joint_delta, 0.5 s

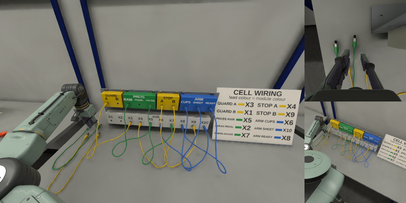R joints -81 102 81 70 -100 -93 12, 695 434 60, 17 -1 -99, -5 -100 0, 30. Torso joints 572. Base. Camera 247 11 481, 88 10 -46, 12 -99 0

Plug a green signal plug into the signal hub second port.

R520505511478495513507500
